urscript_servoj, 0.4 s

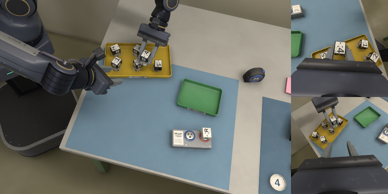R joints -55 73 -19 55 -126 -53 96, 416 374 169, -16 68 -71, 97 23 0, 48. L joints 72 36 10 82 27 69 48, 351 528 80, 43 -56 -71, -79 -61 1, 32. Torso joints 514. Camera 808 243 865, -36 24 -90, 46 89 6
servoj([-0.9673, 1.2811, -0.3394, 0.9534, -2.1912, -0.9254, 1.6682]) # right
rq_move(143) # right
servoj([1.2614, 0.6213, 0.1777, 1.4329, 0.4648, 1.2098, 0.8381]) # left
rq_move(182) # left
set_torso([0.514])

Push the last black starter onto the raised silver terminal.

servoj([-0.9685, 1.2795, -0.3399, 0.9535, -2.1914, -0.9276, 1.6697]) # right
servoj([1.4068, 0.6429, 0.1322, 1.3884, 0.6256, 1.1478, 0.8724]) # left
rq_move(254) # left
